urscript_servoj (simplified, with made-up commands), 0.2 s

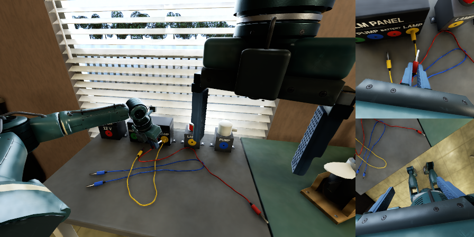R joints 133 7 -84 92 134 -98 91, 284 49 370, 0 0 -100, 0 -100 0, 110. L joints 79 72 -82 100 78 -71 27, 509 389 84, 34 -2 -94, -5 -100 1, 13. Torso joints 335. Base. Camera 108 45 490, 77 44 -47, 50 -87 0
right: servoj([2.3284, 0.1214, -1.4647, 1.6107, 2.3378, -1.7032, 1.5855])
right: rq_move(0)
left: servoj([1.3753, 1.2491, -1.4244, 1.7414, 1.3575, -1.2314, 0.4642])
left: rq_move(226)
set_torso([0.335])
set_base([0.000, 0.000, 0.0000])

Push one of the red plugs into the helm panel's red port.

right: servoj([2.3309, 0.1203, -1.4629, 1.6040, 2.3402, -1.7085, 1.5835])
left: servoj([1.4242, 1.2272, -1.4904, 1.6326, 1.3370, -1.2138, 0.5557])
left: rq_move(255)
set_torso([0.332])
